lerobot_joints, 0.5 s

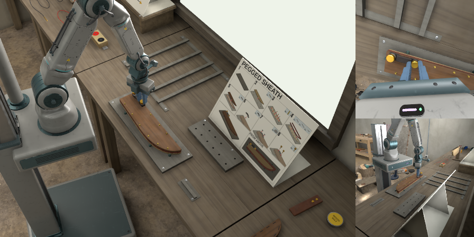R joints -2 29 8 135 -12 16 -14, 406 55 870, 1 1 -100, 57 -82 0, 18. Torso joints 553. Base. Camera 106 -1191 2190, 23 62 -75, 94 -35 -1
{"j1.pos": -1.8, "j2.pos": 28.9, "j3.pos": 7.9, "j4.pos": 135.3, "j5.pos": -12.4, "j6.pos": 16.0, "j7.pos": -14.1, "grip.pos": 16, "t1.pos": 553.3, "forward.pos": 0.0, "left.pos": 0.0, "turn_left.pos": 0.0}

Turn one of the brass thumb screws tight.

{"j1.pos": -15.0, "j2.pos": 29.1, "j3.pos": -6.8, "j4.pos": 135.3, "j5.pos": 12.4, "j6.pos": 15.9, "j7.pos": 27.2, "grip.pos": 0, "t1.pos": 553.2, "forward.pos": 0.0, "left.pos": 0.0, "turn_left.pos": 0.0}
